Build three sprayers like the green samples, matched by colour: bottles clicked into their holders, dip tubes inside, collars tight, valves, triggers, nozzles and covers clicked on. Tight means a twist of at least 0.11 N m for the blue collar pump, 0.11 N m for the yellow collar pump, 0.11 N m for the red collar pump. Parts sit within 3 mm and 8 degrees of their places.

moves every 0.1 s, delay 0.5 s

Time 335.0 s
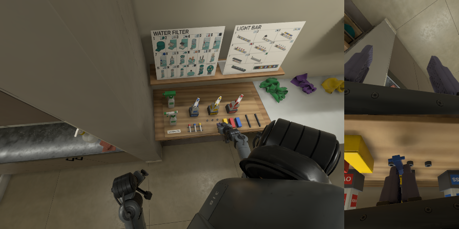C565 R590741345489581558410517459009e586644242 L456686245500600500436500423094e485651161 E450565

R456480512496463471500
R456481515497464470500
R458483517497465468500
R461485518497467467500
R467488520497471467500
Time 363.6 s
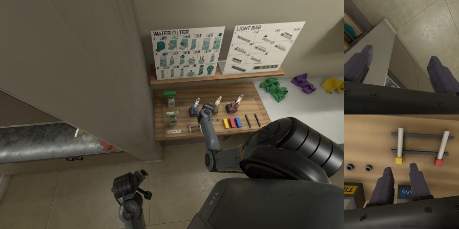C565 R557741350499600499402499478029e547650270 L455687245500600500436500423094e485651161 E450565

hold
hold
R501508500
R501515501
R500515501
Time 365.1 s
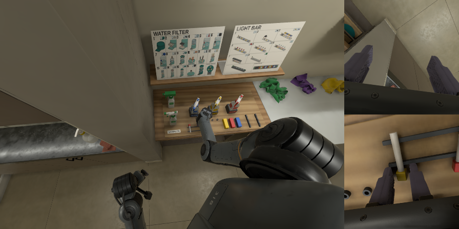C565 R558753350500600500401500490029e546649277 L456687245500600500436500423094e485651161 E450565

hold
hold
hold
hold
R500490500
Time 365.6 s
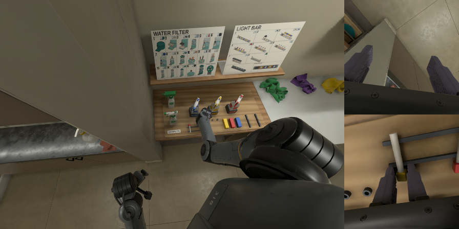C565 R558754350500600500401500490015e546649277 L456687245500600500436500423094e485651161 E450565

R500479500500498500500
R497471501500487497500
R495466502499474493500
R496460502498464491500
R499454503497459492500
R504450505495456493500
R508448507493455494500
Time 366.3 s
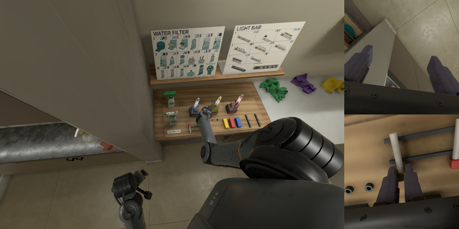C565 R558747350501600500401501486015e547650272 L455687245500600500436500423094e485651161 E450565

R513447509493454496500
R517450511492454498500
R520455513492455499500
R523462516492455501500
R524472517493455503500
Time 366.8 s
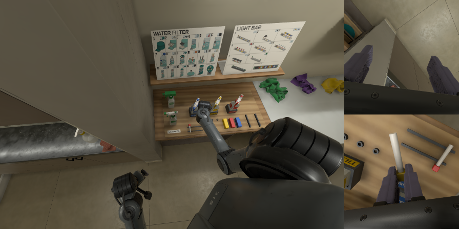C565 R557723352515599501436511424015e573651268 L455687245500600500436500423094e485651161 E450565

R524484519493455505500
R525498520494456506500
R523510521496458507500
R518516517498466507500
R512516513499476506500
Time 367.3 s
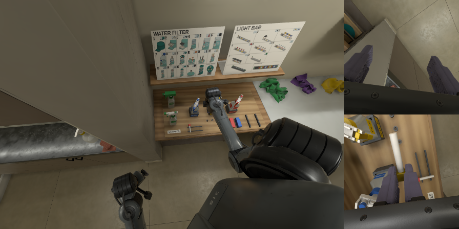C565 R568699359515599501517499401015e574651270 L456687245500600500436500423094e485651161 E450565

R506510507500487503500
R502503502
hold
hold
R500505500
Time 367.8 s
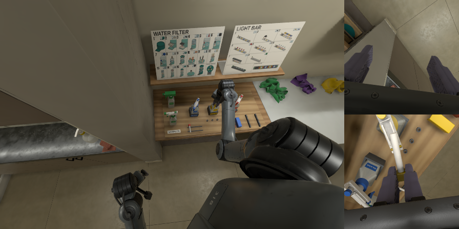C565 R579701369502600500579499438015e563650282 L455687245500600500436500423094e485651161 E450565

R500510500
R501511500
R501510500
R501506501
R501502502
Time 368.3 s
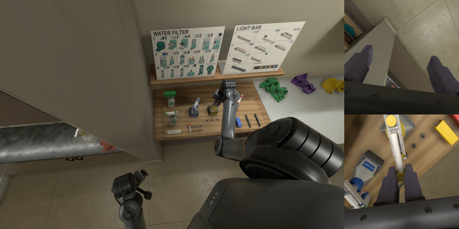C565 R580703370500600500583500444015e563650282 L455687245500600500436500423094e485651161 E450565

R501501501
R500501500
hold
hold
hold
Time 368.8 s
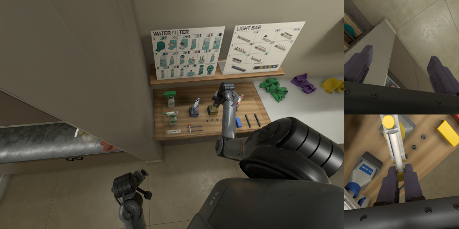C565 R580708370500600500583500444015e564650282 L455687245500600500436500423094e485651161 E450565

hold
hold
hold
R500500499
hold
hold
R500501499500500500510
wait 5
R500499501
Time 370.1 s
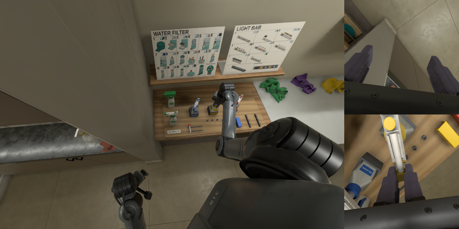C565 R580708371500600500583500444015e564650282 L455687245500600500436500423094e485651161 E450565

hold
hold
hold
R501492501500500500475
R503485504
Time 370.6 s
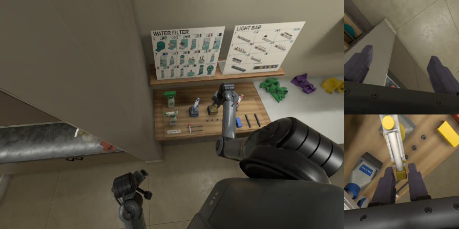C565 R580708370500600500583500444025e564650282 L455687245500600500436500423094e485651161 E450565

R507488512
R512496518
R513499519
R511500517
R506500510
R502500503
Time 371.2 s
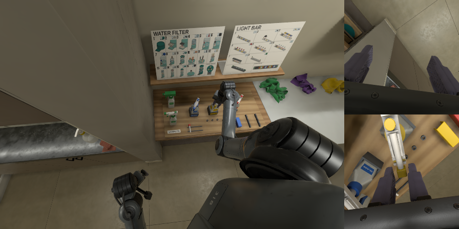C565 R581704372500600500583500444013e564649285 L455687245500600500436500423094e485651161 E450565

R500503500
R500505500
R500505500
R500504500
hold
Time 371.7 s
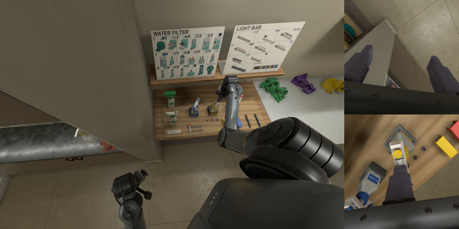C565 R587704380500600500583500444000e567647292 L456687245500600500436500423094e485651161 E450565

R500501500
hold
hold
hold
hold
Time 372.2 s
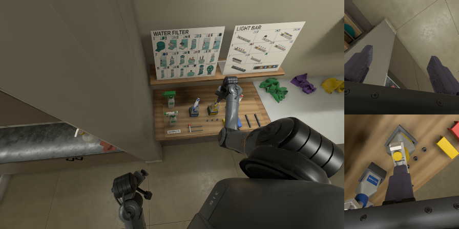C565 R586706380500600500583500444000e568647292 L455687245500600500436500423094e485651161 E450565

hold
R499505498499500500500
R498511496
R498516493498500501500
R497519492
R497520491
hold
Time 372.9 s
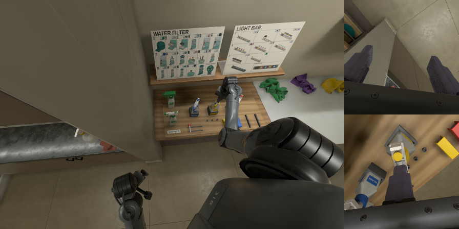C565 R586706380500600500583500444000e568647292 L456687245500600500436500423094e485651161 E450565

hold
R498515493
R498510495499500500500
R499505497
R500501499500500500500
R500500500
